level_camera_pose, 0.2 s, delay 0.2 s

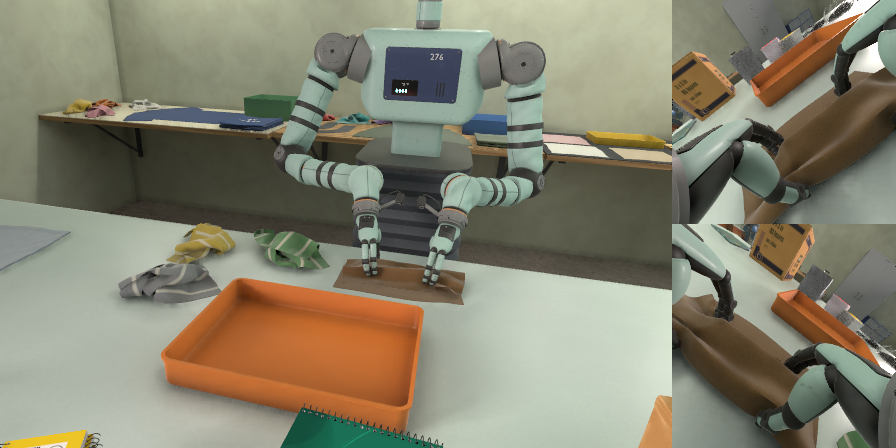R 103 451 892, 19 98 -11, -24 -6 -97, 55, tips 13 6 104, 18 73 105, 4 74 105. L 221 452 863, -21 98 -1, 24 6 97, 51, tips 13 -10 105, 18 -74 105, 3 -72 105. Base. Camera 470, 1 37 93, 100 -3 0
R526613473519598489476494403055t500500500i500500500m500500500 L555613466479598499524506597051t500500500i500500500m500500500 B500500500

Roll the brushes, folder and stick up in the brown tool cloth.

R526613473519598490476494403063t500495500i500503500m500502500 L555613466479598500524506597063t500508500i500497500m500495500
